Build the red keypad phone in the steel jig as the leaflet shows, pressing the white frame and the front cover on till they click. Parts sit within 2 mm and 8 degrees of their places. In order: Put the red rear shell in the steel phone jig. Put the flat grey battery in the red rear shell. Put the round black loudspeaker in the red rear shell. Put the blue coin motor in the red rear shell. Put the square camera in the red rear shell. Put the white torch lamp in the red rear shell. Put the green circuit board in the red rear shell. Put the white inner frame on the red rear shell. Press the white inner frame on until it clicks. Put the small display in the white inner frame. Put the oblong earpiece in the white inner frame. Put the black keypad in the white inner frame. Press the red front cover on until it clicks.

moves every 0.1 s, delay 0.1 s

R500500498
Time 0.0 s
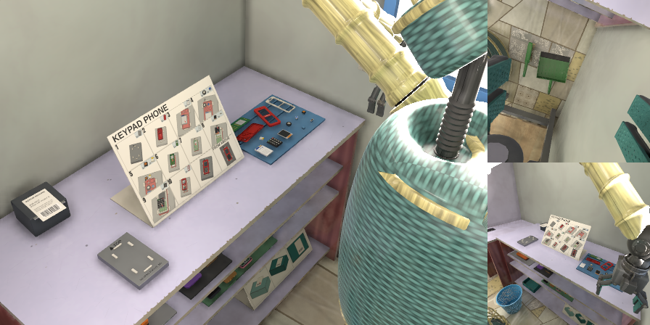C541 R611765623501600500558500581112e528633564

B500500506
B500500520
B500500537
R496500498 B500500551
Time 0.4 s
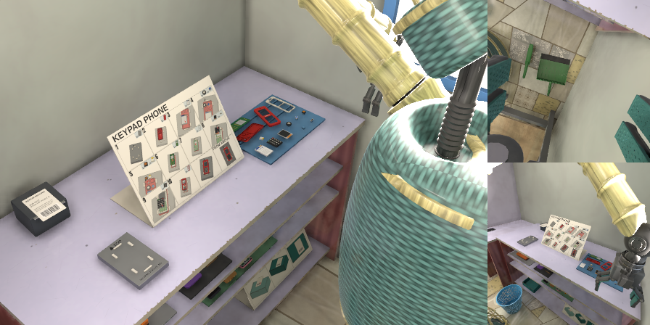C541 R600765624500600499553500585112e520633560

R495499497 B500500558
B500500558
B500500550
B500500535
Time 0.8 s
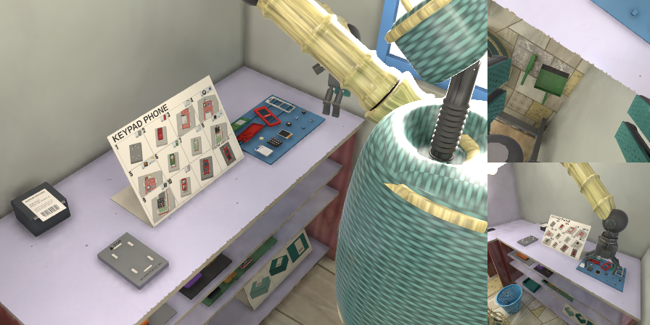C541 R567764620501600500538499592112e499633546

B500500517
R508507512
hold
hold
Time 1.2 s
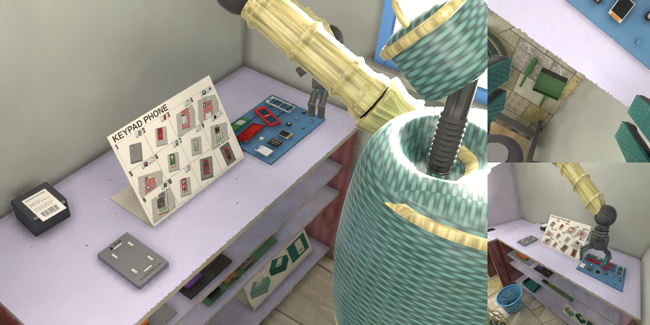C541 R563766622501600499536501593112e498636549

hold
hold
hold
hold
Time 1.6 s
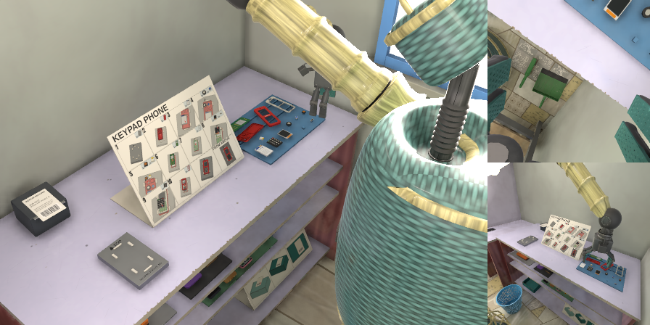C541 R563766622501600499536500593112e497633545

hold
hold
R502503504
R505506510
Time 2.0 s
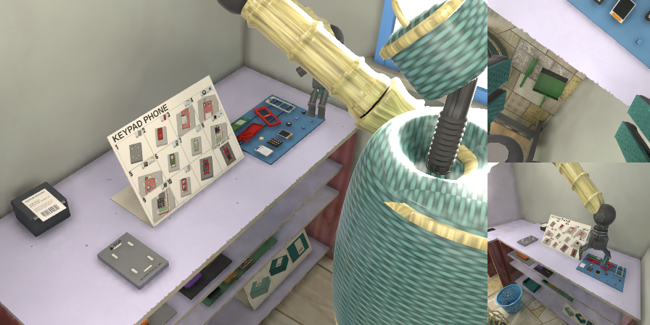C541 R561763618501600501535499593112e497635548

R504507513501500501500
R499502511504499502500e508494507
R495498510506499502500e512490509
R495498513507499502500e515490513
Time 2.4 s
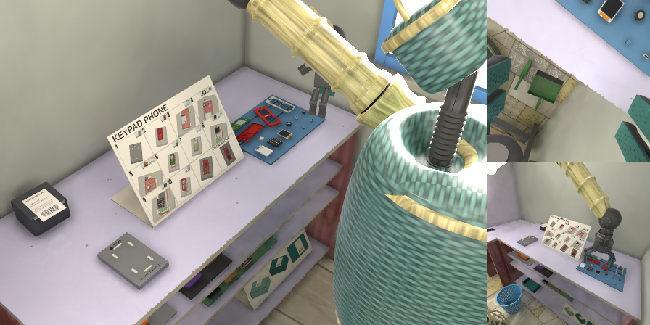C541 R562766626499600504535497594112e501632550

R495500521509499502500e520489519
R497502529510499503500e525488523
R499504535511499503500e529486524
R501506540512500503500e532484523
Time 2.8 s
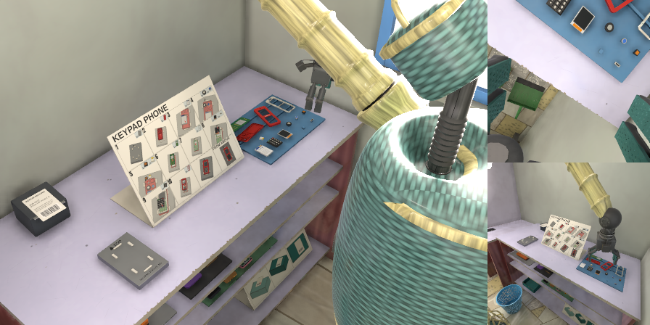C541 R560766637495598518533484593112e510627558

R500503539512502502500e535482523
R499499535512503501500e538482523
R499497533512504501500e542482523
R501497531512506500500e546485525
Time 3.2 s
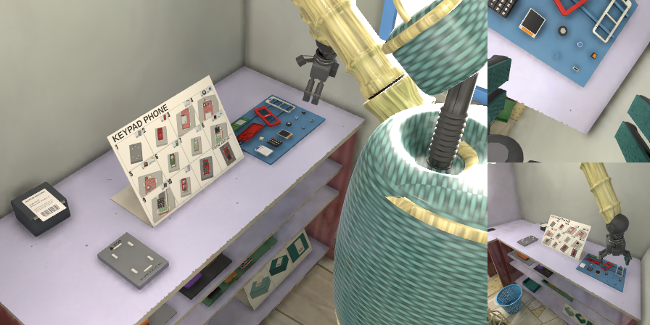C541 R561768654494594535537470588112e526619568

R503499529510507499500e548487526
R504502527507508499500e549490526
R505505524504509499500e549493524
R505506519501509498500e547496522
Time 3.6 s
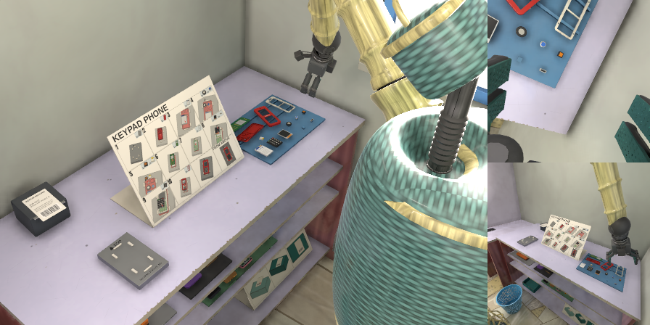C541 R562769665501589545547460579112e549614578

R502504510498509498500
R498504502496509499500e545500518
R495504496494508500500e544504518
R493504491491507500500e547507519
